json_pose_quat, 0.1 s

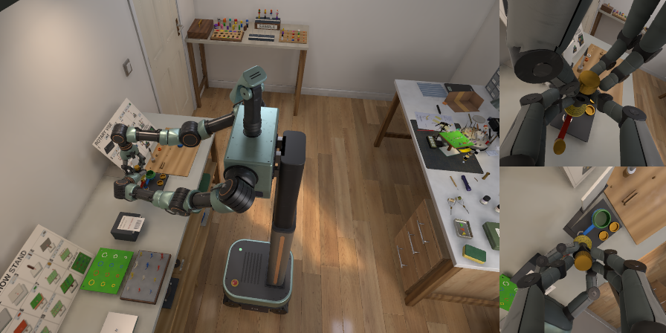R 666 -101 223, -3 -3 -100, -62 -78 4, 25, tips 0 -22 146, 12 20 147, -12 21 147. L 662 -96 191, 15 -85 -50, -92 -31 25, 20, tips 0 19 145, 12 -18 146, -12 -19 146. Base. Camera -50 827 1384, 9 -65 -75, -99 -14 0
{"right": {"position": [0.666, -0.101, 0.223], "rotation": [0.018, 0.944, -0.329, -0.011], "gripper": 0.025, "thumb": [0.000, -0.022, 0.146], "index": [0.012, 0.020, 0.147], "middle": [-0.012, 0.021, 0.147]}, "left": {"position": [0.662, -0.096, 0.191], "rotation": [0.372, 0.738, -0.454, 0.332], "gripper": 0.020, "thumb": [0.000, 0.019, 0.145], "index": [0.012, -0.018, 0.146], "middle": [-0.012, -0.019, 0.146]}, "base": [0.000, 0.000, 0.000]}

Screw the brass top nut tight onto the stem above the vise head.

{"right": {"position": [0.665, -0.101, 0.224], "rotation": [0.020, 0.995, -0.098, -0.007], "gripper": 0.031, "thumb": [0.000, -0.024, 0.146], "index": [0.012, 0.022, 0.147], "middle": [-0.012, 0.023, 0.147]}, "left": {"gripper": 0.004, "thumb": [0.000, -0.012, 0.129], "index": [0.012, 0.005, 0.136], "middle": [-0.012, 0.005, 0.135]}}
